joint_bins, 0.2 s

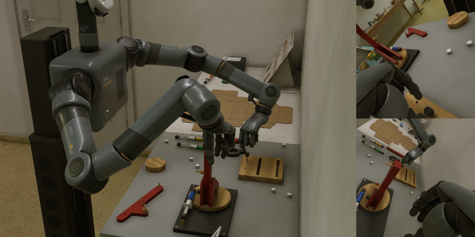R joints 31 54 2 109 92 -100 -31, 533 -272 302, 0 0 -100, 33 94 0, 30, tips 17 23 123, 26 70 125, 6 70 124, -13 40 67. L joints 66 52 -83 52 -49 82 63, 576 213 92, 0 0 -100, 49 87 0, 13, tips 17 -26 124, 25 -66 125, 6 -44 75, -13 -40 67. Torso joints 640. Base. Camera 721 -1365 907, -24 88 -41, 97 25 -1

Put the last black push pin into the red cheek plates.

128 128 128 128 128 128 128 80 128 128 128 128 128 128 128 128 128 128 128 128 127 127 128 127 128 127 127 32 128 127 128 128 129 128 128 128 128 128 128 128 128 128 128 128
